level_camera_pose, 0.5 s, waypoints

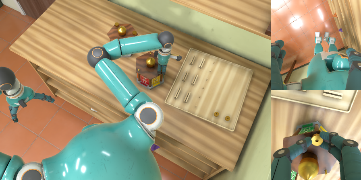R 103 1111 684, 0 100 0, -22 0 -98, 14, tips 0 -16 145, 12 16 146, -12 15 146. L -421 882 372, 0 100 0, 88 0 47, 126, tips 0 75 145, 12 -74 147, -12 -74 147. Base. Camera 1257, -3 89 45, 100 3 0
R526778421500600500478500402014t500500500i500500500m500500500 L395720343500600500588500547126t500500500i500500500m500500500 B500500500

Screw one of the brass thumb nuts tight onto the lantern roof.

R526778421500600500414500449000t500514494i500489496m500490496
